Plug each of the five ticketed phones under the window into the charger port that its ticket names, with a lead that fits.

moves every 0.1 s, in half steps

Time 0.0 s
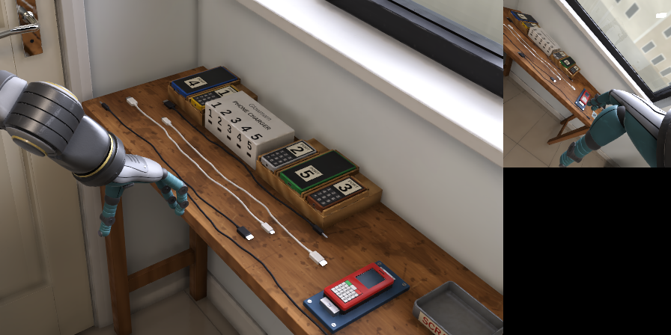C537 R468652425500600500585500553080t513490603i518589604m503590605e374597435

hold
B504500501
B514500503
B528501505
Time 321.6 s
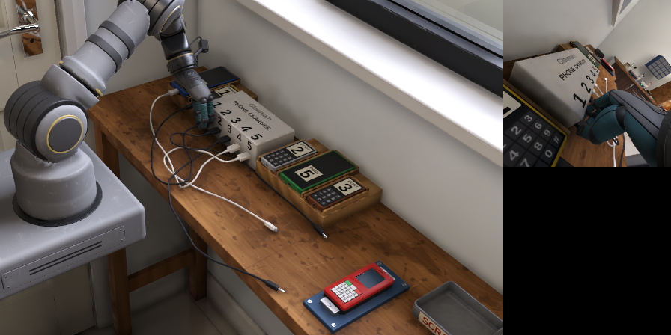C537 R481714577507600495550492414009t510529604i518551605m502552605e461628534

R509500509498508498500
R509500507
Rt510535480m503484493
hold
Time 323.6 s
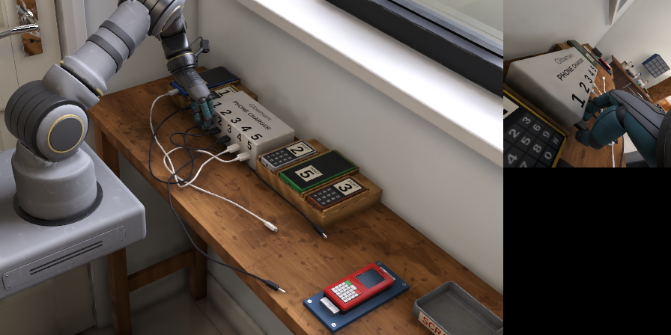C537 R481714577508600495549492413020t509523603i519555605m509557606e461627534

R489496489509482513500m496499500
R489494489507482511500i499500500
R489496491505488509500t502500500m497500500
R495496493
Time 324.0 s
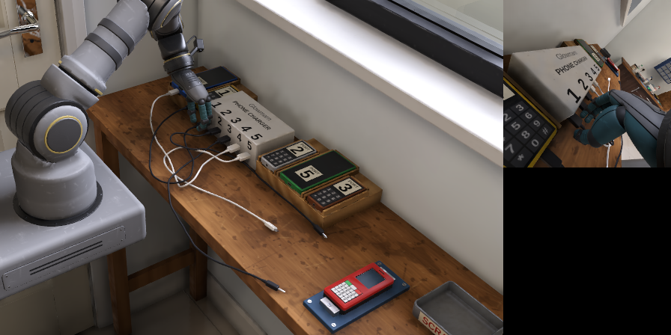C537 R479713575501600499558499418020t512523604i518556605m505556606e461623530

R498498496
hold
hold
R498500498500504500500
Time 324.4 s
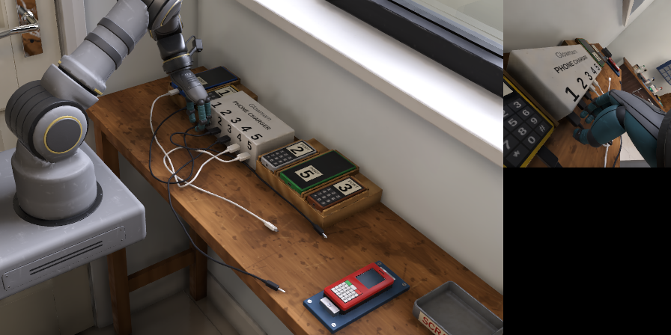C537 R478713575500600500558500419020t513523604i518556605m504556606e461622529

R496502498498508500500
R496502496498518498500
R496504496496526498500
R496504496494534497500
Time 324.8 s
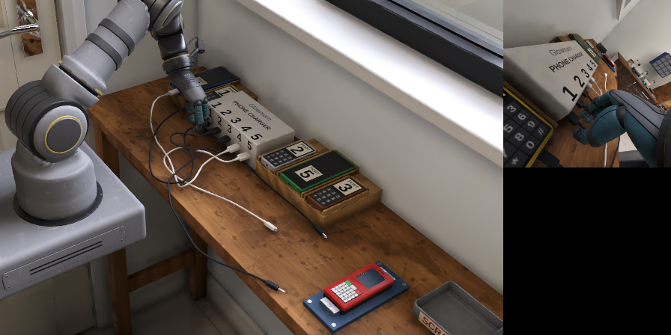C537 R478713574501600499552498414020t513523604i518556605m503556606e462624530

R496506498494534497500
R498506498494530497500
R498506498496522498500
hold
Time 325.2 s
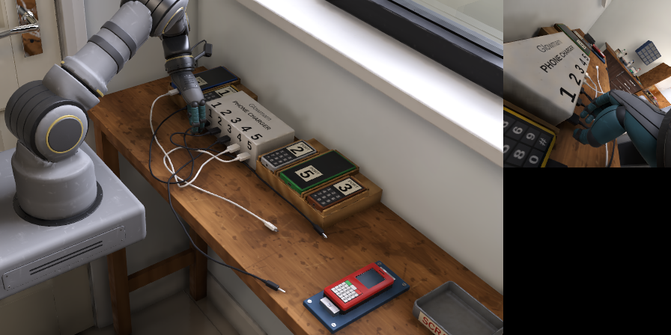C537 R477715574502600495535495406020t513523604i518556605m503556606e462627533

hold
hold
Rt500502500i500497500m500496499
Rt500504500i500495500m500494499
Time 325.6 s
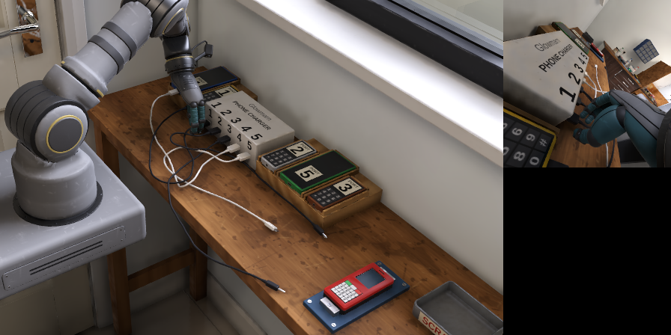C537 R477715574502600495534494406018t513524604i518554605m503554605e462628533

Ri500495500
Rt500504500i500495500m500496500
Rt500503500m500497500
Rt500503500
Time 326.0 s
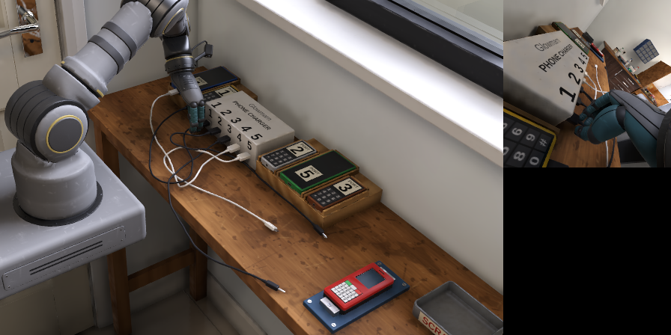C537 R477715574502600495534494406008t513528604i518549605m504549605e462628533

Rt500504499i499496499
Rt502520492i499486494m500493497
Rt500502500i500498500m500499500
Rt501514495i499491496m500495498
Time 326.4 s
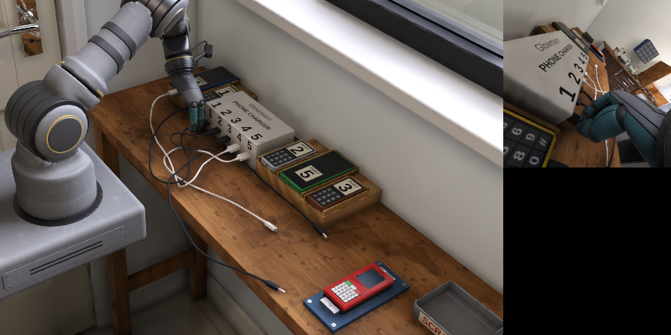C537 R477715574502600495534494406002t513532603i518546605m503547605e462628533

Rt503525487i498483491m501492496
R504498500t503525487m501491496
R506498503500502500500t502519491i499486494m500494497
R508498503500506500500t502515494i499488495m500496498
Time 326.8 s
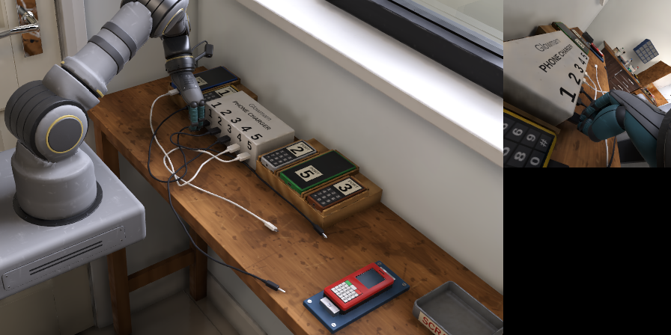C537 R477715574502600495533494406000t513535602i519546605m504545604e462628534

R508498505500510500500t501511496i498490496m500497499
R510498505500512500500t501508498i498492497m500498500
R512498505502514500500t501505499i498494498m500498500
R514500505502514500500t501502499i500494498
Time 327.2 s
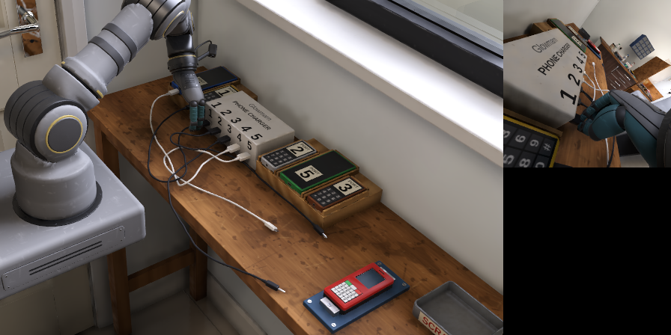C537 R477715574501600495527495404000t512535603i517547606m503546605e462629534

R514500505502514500500t501501500i500495499m500498500
R515500508500514500500t502500500
R515498508500512498500t502500500i500496499m500498499
R515498508
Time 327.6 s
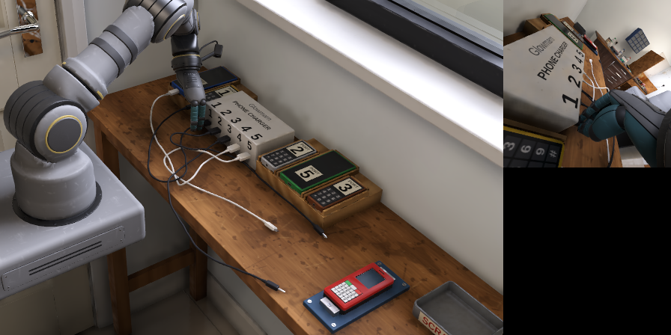C537 R478715575501600495520495402001t511534603i518547606m503547606e463631535

R515500508t502500501
R515500508
Rt502499501
R515498508
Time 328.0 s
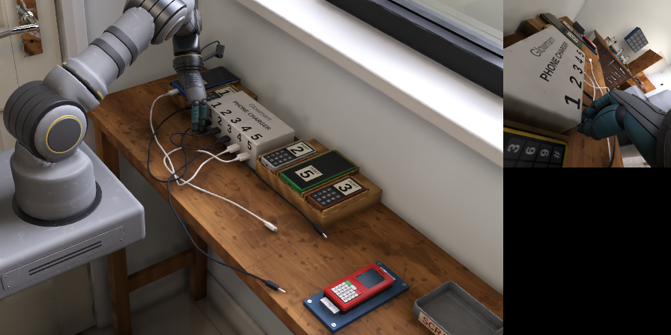C537 R479715575501600494519494402001t510534604i518548606m503549606e463632535

hold
Rm501496499
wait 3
R510498503t503498500i500496499m500497498
R506498501500500500500t503495500i500500499m500501498
R504498498t503491501i500505499m500506499
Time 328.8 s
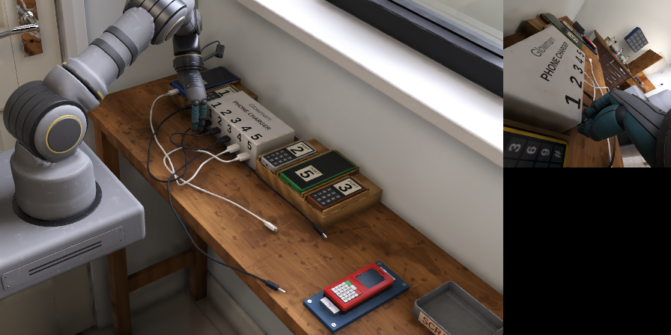C537 R479715576501600494519494402004t510533604i518549606m503549606e463632535

R500500498t503490501i500507499m501506499
R498500496t502492500i500507499m501505499
R496500496500498500500t501496500
R496496496502494500500i500502500m500501500
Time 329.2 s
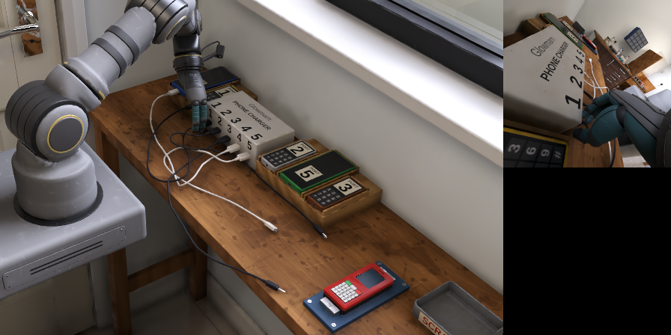C537 R479715575501600494519494402020t513523604i518556605m504556605e463632535

R498496496502488500500i500500501
R500494496504480500500i500499500
R500494496504470500500t500501500i500499500
R500494496504464502500
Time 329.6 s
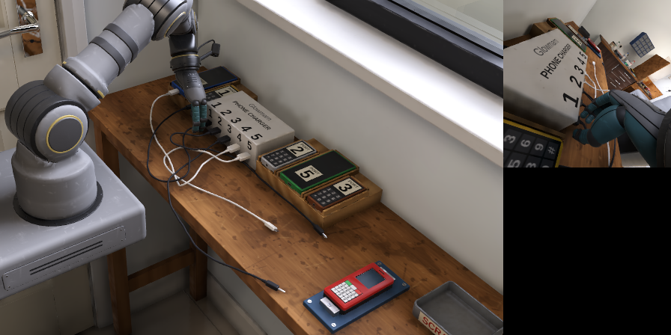C537 R478714575501600496529496404021t513522604i518556605m504556605e463629534

R500496496504460502500
R500494498506458503500
R500494498506460503500
R500494496504468502500
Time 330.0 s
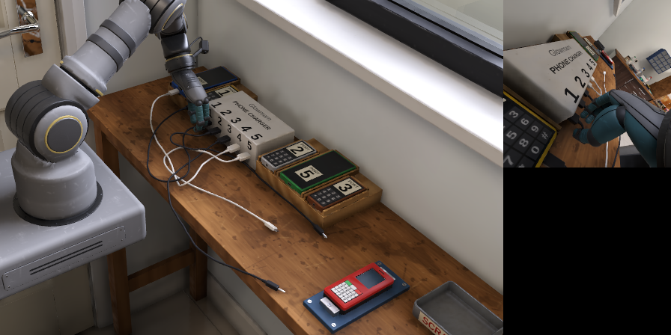C537 R478714575500600499550499413020t513523604i518556605m504556605e462625531

R502496496502478500500
R502496496502486500500
hold
hold
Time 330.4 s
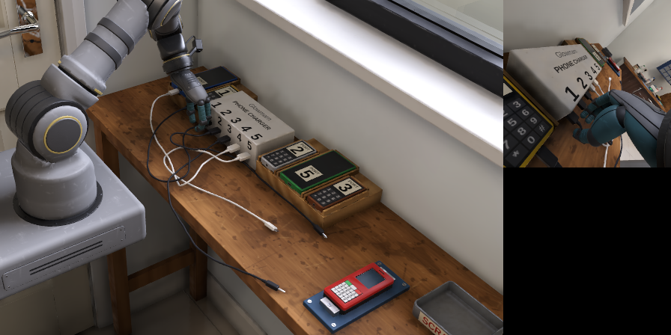C537 R478713574500600500558500419020t513523604i518556605m504556605e461622529

hold
R500500500
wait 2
R498478498500502500500
R497456492500504500500
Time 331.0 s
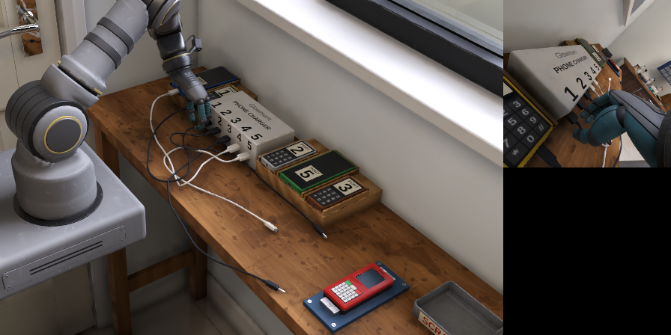C537 R478712574500600500558500419020t513523604i518556605m504556605e461622529

R499438474500512500500
R503434454500524500500t500502500i500497500m500497500
R511450431500536500500t501512497i500492498m500496499
R519470413500544502500t500502500i500498500m500498500
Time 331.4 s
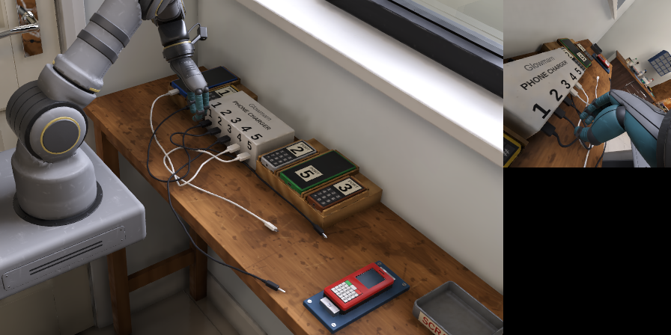C537 R479702567500600501547500412010t513529603i518551604m504553605e460615523

R528488402500548502500t501513496i500492497m500496498
R532496397498550502500t499496501i500503501m500500501
R534500397498550500500i500503501m500501501
R538500399498552500500m500502501
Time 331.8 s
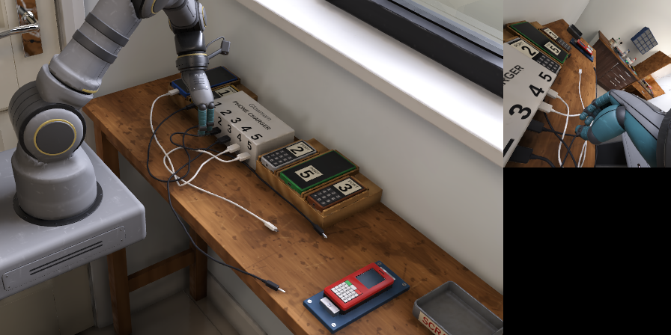C537 R484702551500600500521500402012t513528604i518552605m504553605e460610514

R542500402500552500500
R548500402500552500500
R554500405500550500500
R557502407498550500500
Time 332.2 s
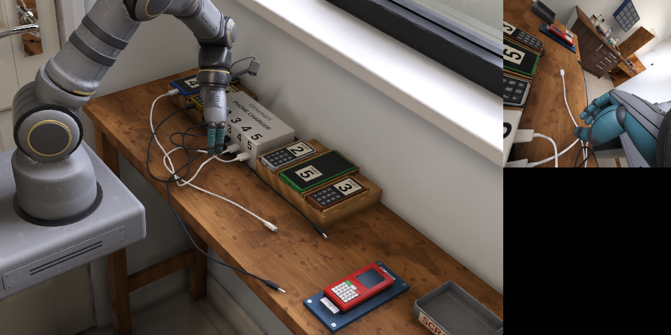C537 R491702535500600501492501400015t512526604i518553605m504553605e461608507

R563502412498550500500
R567502414498550500500
R572502419500550500500
R576502423500550500500
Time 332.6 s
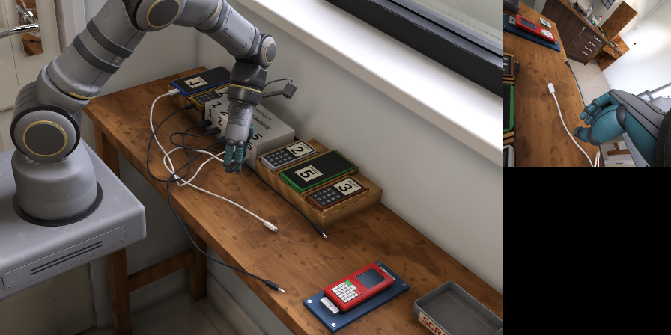C537 R502702521500600500464500407015t512526604i518553605m504553605e464609501

R580502427500552500500
R583504432500552500500
R587504434500550500500
R589504438500550500500
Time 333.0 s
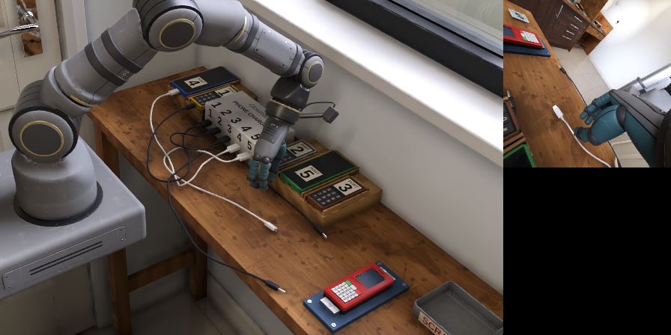C537 R516703510499600500439500421015t512526604i518553605m504553605e472615497

R592506443500550500500
R592510447498550500500
R588520446498548498500
R580530448498544498500e552600483
